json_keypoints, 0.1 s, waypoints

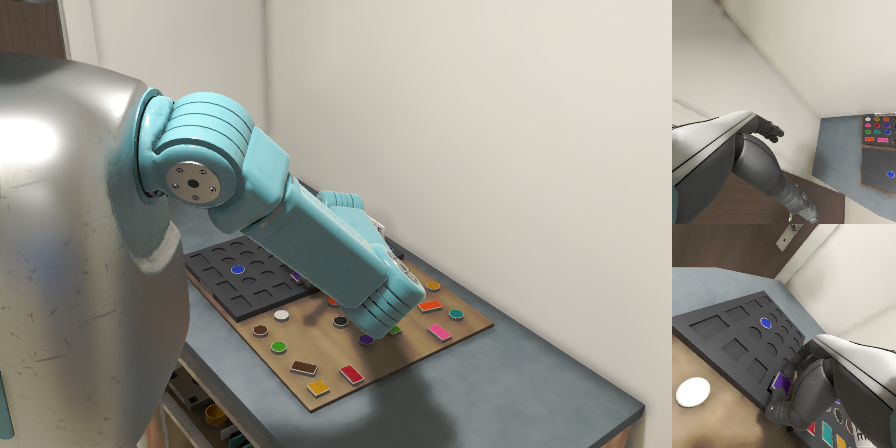R 474 -278 31, 8 -3 -100, 76 65 4, 12, tips 18 28 107, 17 64 108, 6 45 63. L 473 -8 598, 0 0 -100, -100 0 0, 96, tips 15 12 123, 21 -106 124, 4 -106 125. Base. Camera -668 -440 830, 86 7 -51, 10 -99 3
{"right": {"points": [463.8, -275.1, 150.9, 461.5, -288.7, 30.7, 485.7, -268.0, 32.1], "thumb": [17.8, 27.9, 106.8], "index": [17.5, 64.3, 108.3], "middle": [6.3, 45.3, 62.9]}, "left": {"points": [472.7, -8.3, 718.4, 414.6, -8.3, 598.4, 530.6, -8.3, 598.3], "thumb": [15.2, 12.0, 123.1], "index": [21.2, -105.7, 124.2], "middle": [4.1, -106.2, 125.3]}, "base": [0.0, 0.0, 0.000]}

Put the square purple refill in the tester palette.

{"right": {"points": [465.4, -279.0, 147.0, 467.6, -286.3, 26.8, 482.5, -273.0, 28.0], "thumb": [17.6, 33.2, 104.1], "index": [18.6, 58.0, 105.5], "middle": [6.4, 43.8, 64.2]}, "left": {"points": [472.8, -8.3, 718.0, 414.8, -8.4, 598.0, 530.8, -8.2, 598.0]}, "base": [-0.4, -0.3, 0.001]}
